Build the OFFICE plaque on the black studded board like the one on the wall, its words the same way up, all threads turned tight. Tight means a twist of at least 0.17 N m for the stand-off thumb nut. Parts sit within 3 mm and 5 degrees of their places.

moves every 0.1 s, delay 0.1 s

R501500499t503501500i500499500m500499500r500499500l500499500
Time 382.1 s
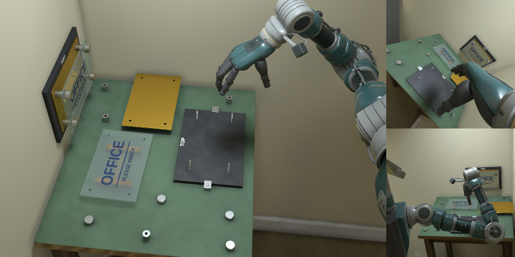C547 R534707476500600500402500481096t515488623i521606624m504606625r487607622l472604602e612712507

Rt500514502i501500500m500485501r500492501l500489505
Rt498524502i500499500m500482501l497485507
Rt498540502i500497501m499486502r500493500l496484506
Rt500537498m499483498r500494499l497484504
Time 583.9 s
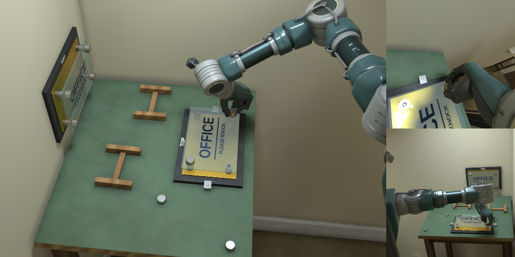C547 R530754503501600501578499563017t515530625i524560625m506563625r490543556l478542551e585672498

R503498498500473501500t500499500i500501500m500501500
R502498498499453501500t499498500i500501500m500502500
R502499499500442500500t499498500i500501500m500502500
R501499500500439500500t499498500i500501500m500503500e550501502
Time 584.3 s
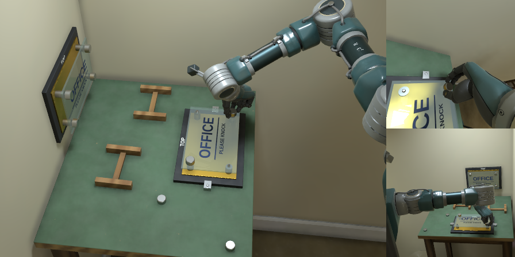C547 R531754502500600500552500585021t516528625i525563626m506564625r490543556l478542551e591672499

R500500499500439500500t500497500i500502499
R500499499500439501500
R500499499500438501500i500503500r500499501l500499501
R501498499501439501500t500500499i499502500r500500503e546482492
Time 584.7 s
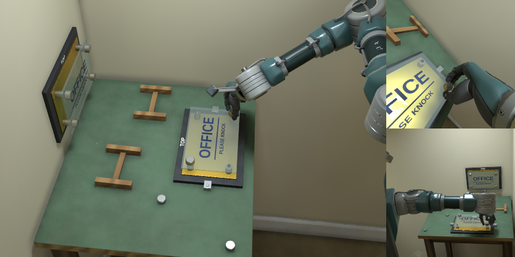C547 R531754502501600499472501596026t516525625i525565625m506567625r490543556l478542551e611671499

R501499498501444501500t499501499r500499504l501498505
R501499498500449501500i499501500r500498507l501499503
R500499499500459501500l501499506
R499498499500474502500t500501500r500499504e492477499
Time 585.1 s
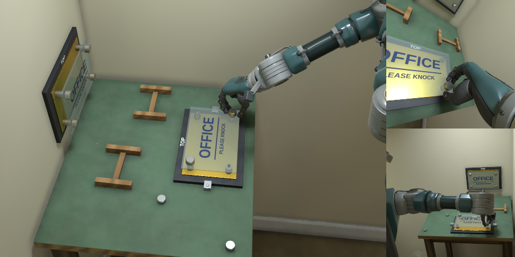C547 R531754501502600499417502556027t515525624i524566625m506567625r490542559l478540554e623662496

R499498499500486502500r500500502l500499504
R500499499500492501500r500500502
R501499499500493500500e491491500
R500500498500493500500
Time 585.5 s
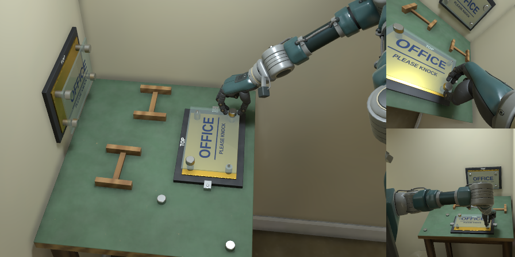C547 R531754501501600499403501524026t515526624i524567625m506567625r490540565l478539559e620654496

R500499499500494500500l501500500
R500500498500494500500
R500500498501493500500
R500499500501493500500e471475497
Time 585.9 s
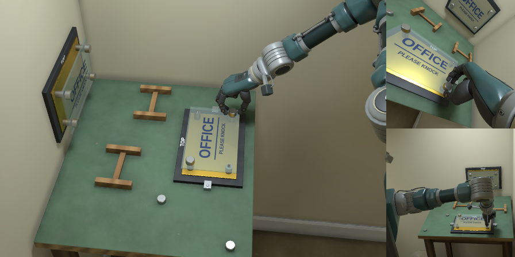C547 R531754501501600498401501517026t515526624i524567625m506567625r490540566l479539559e616650496

R500498501501494501500e461469494
R499500498501494501500
R498502494500493500500
R499502495499493500500
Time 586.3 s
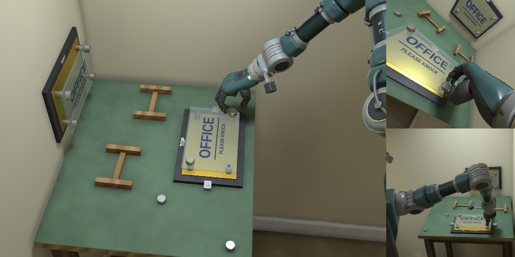C547 R531754502500600500400500506026t515526624i524567625m506567625r490540566l479539559e604639494

R501501496499493500500
R501500497500493500500
R501500498500493500500
R501500498500493500500
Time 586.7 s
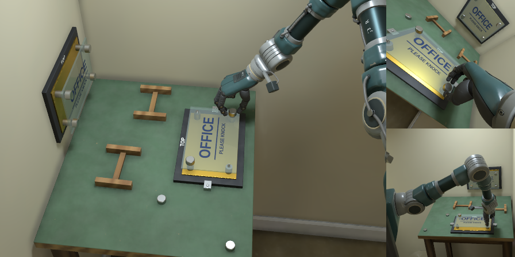C547 R531754501500600499400500497027t515525624i524567625m506567625r490540566l479539559e593634492

R500500499501483500500t501502500e482501498
R499499499501469500500
R501500498500458499500
R501501498500450499500
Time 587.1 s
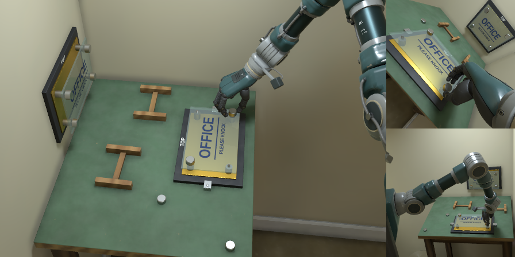C547 R531754501500600499404500472027t516525625i524567625m506567625r490540566l479539559e586633491

R501500498500444500500t499503499
R501500499500441500500
R500499499500440500500
R500499499500440500500t498503500
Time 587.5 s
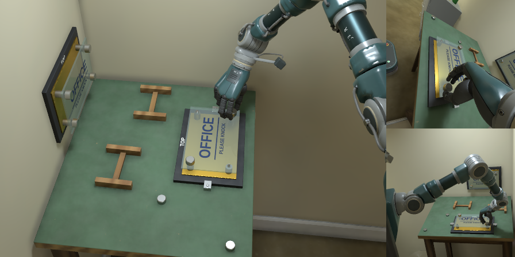C547 R532755501501600499449500414027t516525624i524567625m506567625r490540566l479539559e576640491

R500499498500440500500t498503500
R500499498500440500500
R500499499500444500500e486522499
R500498499500463501500
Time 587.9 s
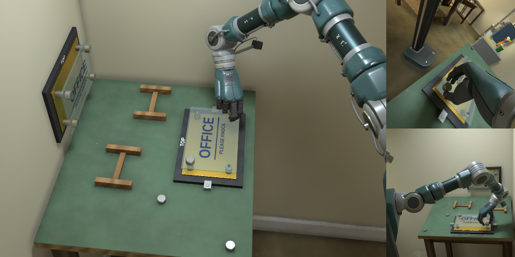C547 R532755501502600500530499405026t515526625i524567625m506567625r490540566l479539559e570651492

hold
Rt501499500
R502499499500500500500t501498500
hold
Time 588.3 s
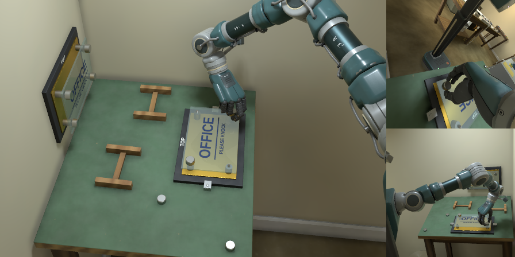C547 R531754502501600500559500419024t514528624i524567625m506567625r490540566l479539559e568653492

hold
hold
hold
R502498498
R503498498
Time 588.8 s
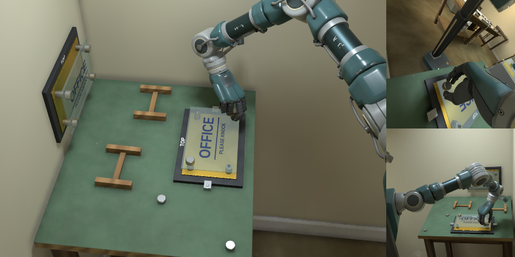C547 R531755502501600500559499419026t515526624i524567625m506567625r490540566l479539559e567654492

hold
hold
hold
R503498500500502500500t500505500i500496500m500495500
R505498501500504500500
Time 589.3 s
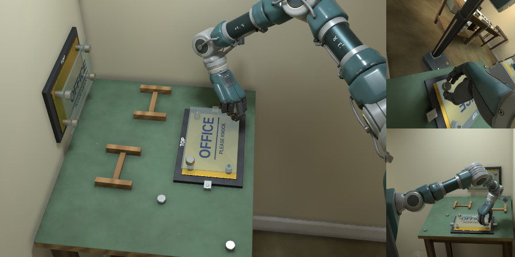C547 R531754502501600500559499419026t515526624i524567625m506567625r490540566l479539559e568653492

R505499500500504500500t500505500i500496500m500495500
R504499499500504500500t501500500i500501500m500495500
R502499499500504500500t501504499i500499500m500499500
R502499499500507500500t502512497i499496499m500497498r500500498l500500499
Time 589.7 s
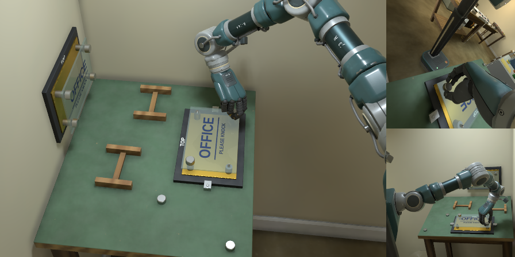C547 R532754502501600500554499416021t514527625i524564625m506561626r490540566l479539559e569653492

R502499499500525500500t502516496i499494499m500496498r500500497l501500497
R502499498500546500500t503512497i499496499m500496498e511490502
R502499497500558501500t503513497i499495499m500495498r500500497l501501497
R501499497500560500500t504515496r500500497
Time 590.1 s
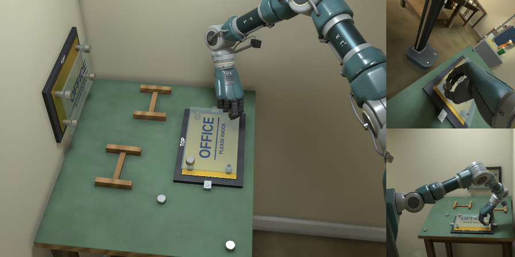C547 R532754502502600500514499401018t513529624i523563625m506561625r490540563l479539557e571651492

R501499497500561500500t504517495i499494498m500494497l500500498
R501499497499561501500t505519494i499494498m500493497r500500497l500500498e515476497
R501498497500561501500l500500498
R501498498500559501500r500501497l500501498
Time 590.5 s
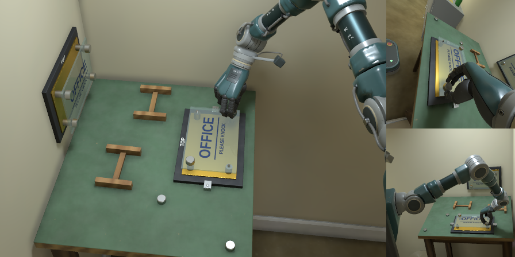C547 R532755502501600499435500424017t513529624i523562625m507561625r490540560l479540554e577640491

R501498497500547500500l500501498
R501498497500535500500
R500498497500527500500m499493497r500501498l500501499
R500498498500526501500
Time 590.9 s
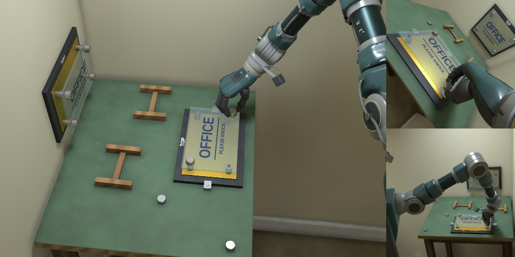C547 R532755502501600499403501475017t513530624i523563625m507561625r490541557l478541552e586633491

R500498498500523501500e531510508
R500498498500517501500i499493498r499502499l500501499
R500499497500511500500
R501498498500508500500
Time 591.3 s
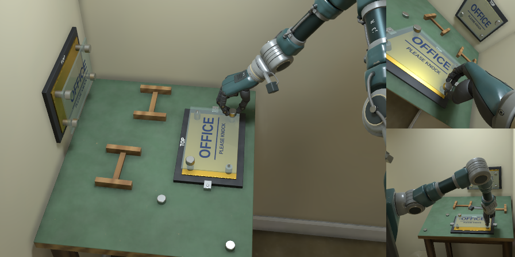C547 R532754502501600499400501503017t514530624i523563625m506561625r490543556l478542551e599637493

R502498498500507500500
R502499497500507500500t504516495
R501500496500507500500t503511497i499494498m500495498
R501500496500507500500t503512497
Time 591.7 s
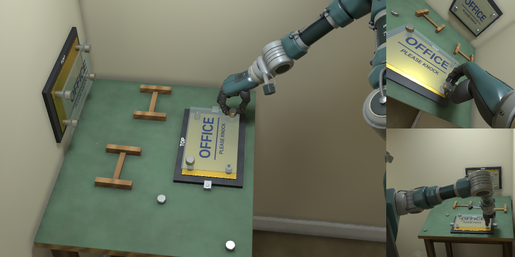C547 R531754502501600499401501513017t515531624i524564625m506561625r490543556l478542551e612645495

R501500496500507500500t503514496i499493497
R501500497500507500500t503515496i499492498m500493497
R501500497500507500500t503516495i499491497m500492496
R501499497500506499500
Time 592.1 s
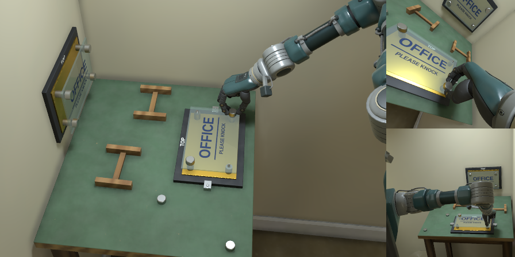C547 R531754502500600499403500522017t514531624i524564625m506562625r490543556l478542551e620654496

R500499497500506499500
R501500497500507500500e499504501
R501499497500507500500
R501499497500507500500
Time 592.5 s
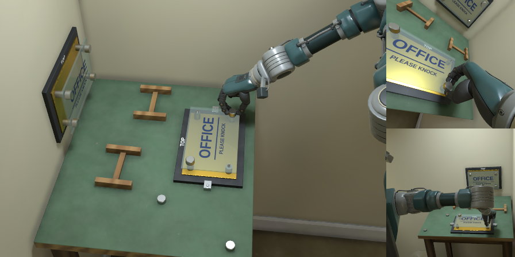C547 R531754501500600499405501531017t514531624i524564625m506562625r490543556l478542551e622657496

R500500497500507500500
R501499497500508500500
R501500497500523499500
R501501497499543499500
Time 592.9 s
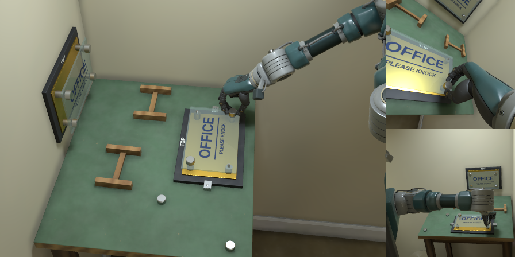C547 R531754501500600499410501543017t514532624i524564625m506562625r490543556l478542551e624660496

R500500497500557500500
R500500497500561500500
R500500498501561499500
R500500498500561498500e443511505
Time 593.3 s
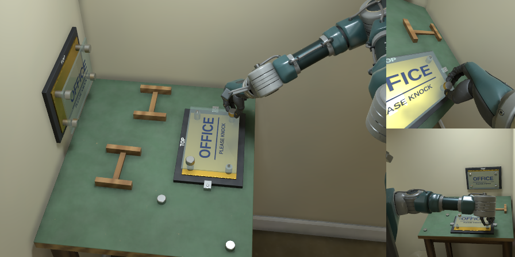C547 R531754501499600499465501594017t515532624i524564625m506562625r490543556l478542551e617670498

R500500498500561498500
R501500499500561499500
R501499499501561499500
R501499499500559499500
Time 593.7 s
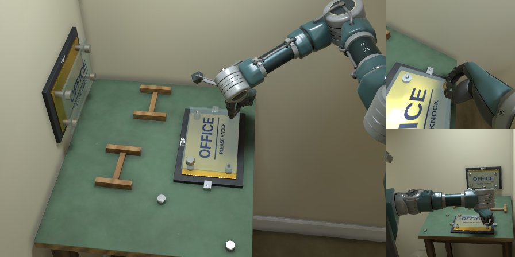C547 R531754502499600500547501588017t515531624i524564625m506562624r490543556l478542551e596673499

R501499499500542499500
R501499499500519499500
hold
Rt502514496i498492498m500494498
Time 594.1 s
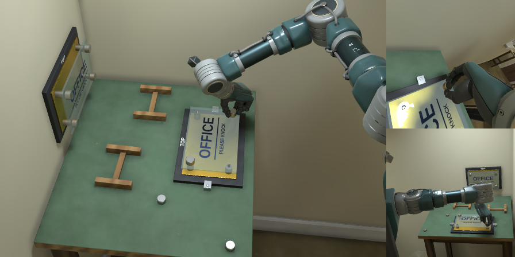C547 R531754502500600501582500557017t515531624i524564625m506562624r490543556l478542551e584672498

Rt502509498i499495499m500496499
R502499500500499500500t501504499i500498499m500498499
R502498500500495500500t500500499i501500500m500500499
R501498500500478500500t500499500i500501500m500501500
R501499500500456500500i500502500m500502500e527503504
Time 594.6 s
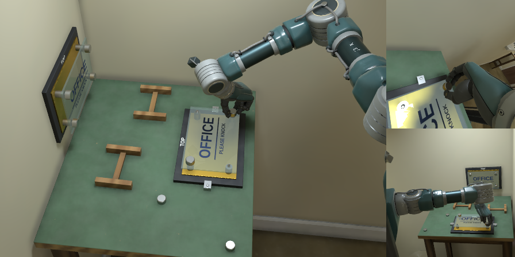C547 R531754502500600500579499562020t514528624i525564625m506562624r490543556l478542551e584672498

R501499500500443501500t500499500i500503500m500502500
R501499499500440501500i500501500m500502500e549502504
R501499499500439500500i500499500
R501499499500439500500e557495498
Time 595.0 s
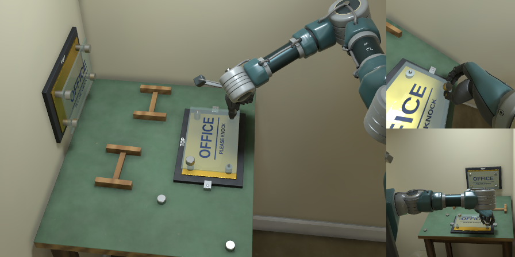C547 R531754502500600500513500599024t515527624i524566625m506565625r490543556l478542551e599673500

R501499499500439501500i499500500m500501500r500498502l501498502
R501500498500439501500t500499500m500502500r500499504l500499503e551486492
R501500498500441501500i500501500r500499503l500500503
R501500499500444501500l500500503
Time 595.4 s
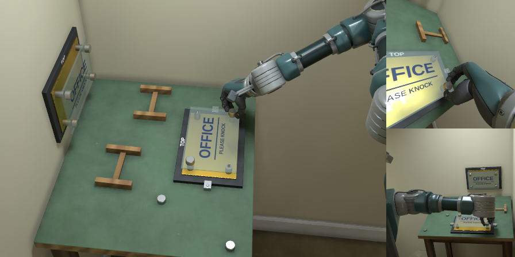C547 R531754501501600499442501581024t515527624i524566625m506566625r490542558l478541552e620669497

R500499499499456501500r500500502
R499498500499473502500
R498499499499485501500r500500502e493486500
R500499499500490501500l501499501
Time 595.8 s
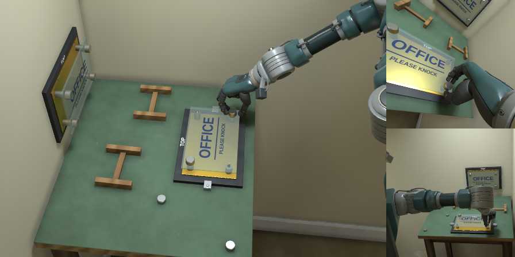C547 R531754501501600499405501530026t514526624i524567625m506567625r490542561l478541555e622657496

R500500499500491500500r500500502l501498503e490491501
R501500499500491500500i499501500r500500502
R500500498500490500500r500500502e483483500
R500500498500490500500r500500502l500500501e482485500
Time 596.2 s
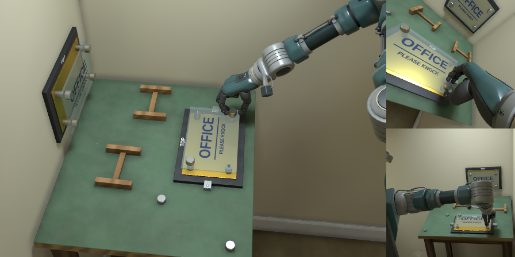C547 R532754501501600499401501517026t514526624i524567625m506567625r490542563l478539558e620653496

R499500498500490500500l500500501
R500500500501491500500
R501501499500491500500r500499501l501500501e507515502
R501501497499490500500
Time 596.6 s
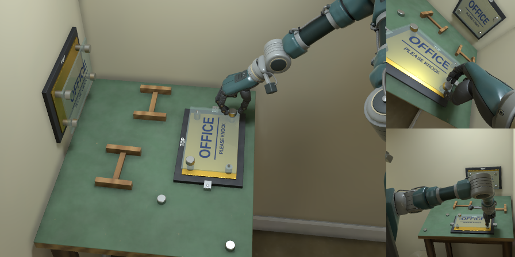C547 R531754502501600500400501504026t514526624i523567625m506567625r490541564l478539559e614647496

R502500497499487500500r500499501e518531502
R502500497500479500500
R501500497500472500500
R500500497500469501500i500499500m500500501
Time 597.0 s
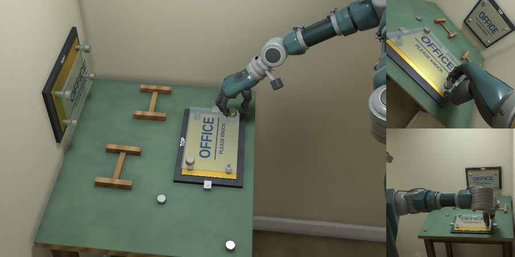C547 R532754501501600499402501480027t514526624i523568625m506567625r490540566l479539560e622659496

R501501498500464500500
R501501498500453500500
R500500498500443500500
R500500498500439500500
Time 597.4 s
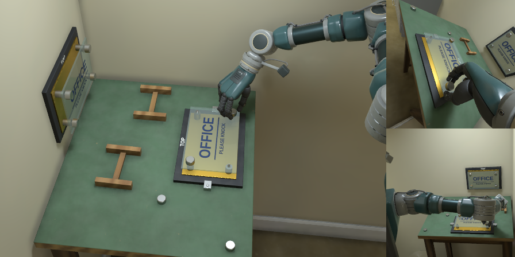C547 R532754501501600499428500430026t514526624i523567625m506568626r490540566l479539560e620672497

R500500498500438500500
R500500498500438500500
R500500498501438500500
R500499498501439500500
